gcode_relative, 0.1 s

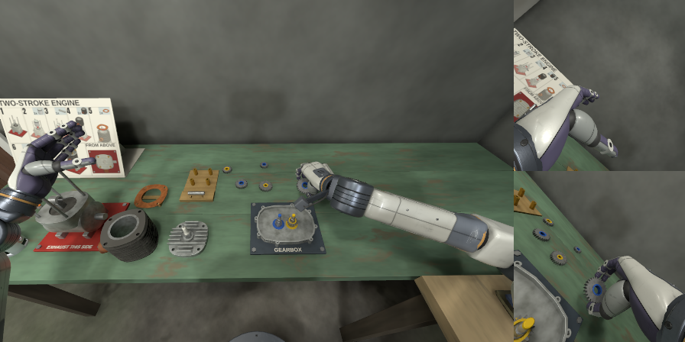R 540 -164 89, 37 -2 -93, 90 27 35, 50, tips 15 13 124, 24 78 125, 6 79 125, -10 42 56, -22 42 51. L 486 399 300, 61 -78 11, -73 -61 -31, 96, tips 15 12 123, 21 -106 124, 4 -106 125, -13 -107 122, -28 -104 102. Base. Camera 132 -1 555, 71 -1 -70, -1 -100 0

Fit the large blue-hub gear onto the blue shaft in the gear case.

T1 G91 G1 X-14.7 Y13.8 Z1.7 A0.1 B4.1 C0.3 S35.9
